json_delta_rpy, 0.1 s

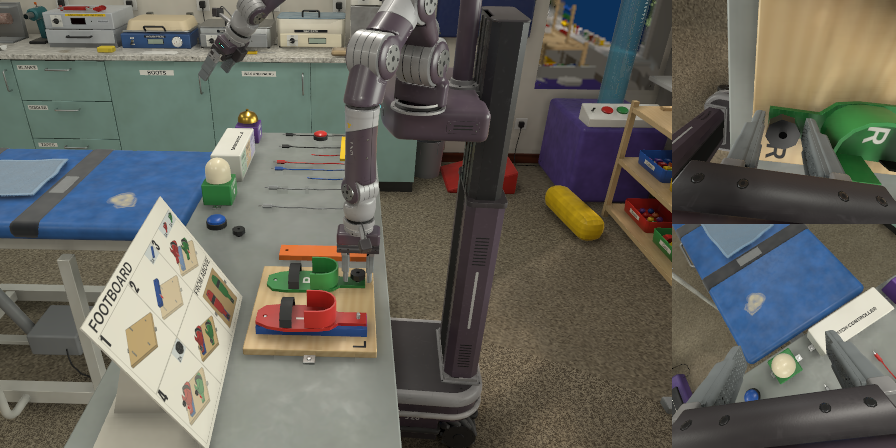R 625 -58 1193, 59 -22 -78, -35 -94 0, 91. L 184 412 845, 0 1 -100, 100 2 0, 43. Base. Camera 135 1468 1571, 8 -87 -49, -100 -10 0

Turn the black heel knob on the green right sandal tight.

{"left": {"position": {"x": 0.4, "y": 0.1, "z": 0.0}, "rotation": {"roll": 0.1, "pitch": 0.1, "yaw": 12.6}}}
